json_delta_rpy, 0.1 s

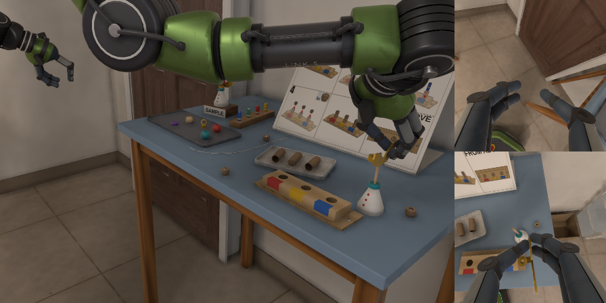R 406 -715 955, 54 -18 -82, -32 -95 0, 0, tips 0 -8 145, 12 7 146, -12 7 146. L 542 283 910, 57 11 -81, 51 -82 25, 30, tips 0 24 146, 12 -23 146, -12 -23 147. Base. Camera -231 -778 1185, 79 46 -39, 51 -86 2

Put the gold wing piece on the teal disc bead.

{"right": {"position": {"x": 8.0, "y": 0.0, "z": -0.2}, "rotation": {"roll": -0.4, "pitch": 1.2, "yaw": 0.0}}, "left": {"grip": 0.24}}
